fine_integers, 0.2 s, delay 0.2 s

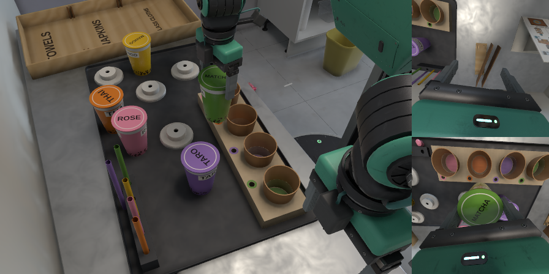R 523 -2 985, 1 0 -100, -21 98 0, 90. L 548 453 1097, 0 -1 -100, 1 100 -1, 99. Camera 764 569 1516, -22 -61 -76, -94 35 -1
52291,-182,98535,-3343,31150,36,8999,54820,45292,109731,-130,-31383,87,9894

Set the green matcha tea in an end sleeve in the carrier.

48266,8971,98894,-3900,31086,57,8492,54748,45272,109645,-131,-31382,76,9894
